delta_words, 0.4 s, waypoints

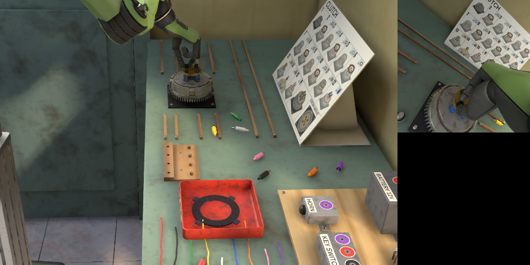R -15 707 1529, 1 100 -5, 100 -1 0, 0, tips 14 35 124, 16 57 125, 6 44 74, -10 40 66. Base. Camera 814, 2 53 85, 100 -3 0

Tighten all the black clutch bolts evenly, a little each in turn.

R down 1 tipaway 3 cw 28 close 1t503518494i502484494m500500495r500500495 B500500500
